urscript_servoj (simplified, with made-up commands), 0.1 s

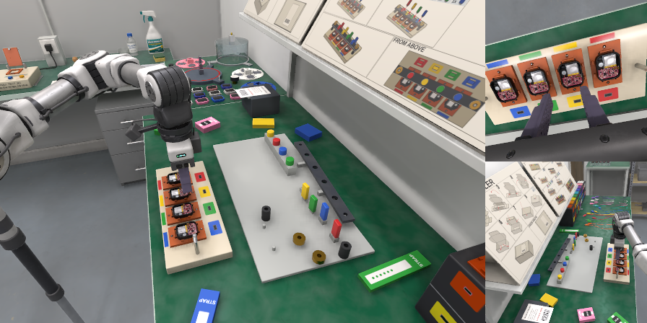R joints -58 95 76 125 78 98 112, 622 -37 78, 1 -1 -100, 1 100 -1, 42. Torso joints 573. Base. Camera 601 -566 506, 23 77 -59, 95 -30 -2
servoj([-1.0045, 1.6608, 1.3348, 2.1829, 1.3636, 1.7027, 1.9503])
rq_move(159)
set_torso([0.573])
set_base([0.000, 0.000, 0.0000])

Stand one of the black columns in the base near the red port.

servoj([-0.8873, 1.6783, 1.3592, 2.0491, 1.3802, 1.6993, 1.9674])
rq_move(184)
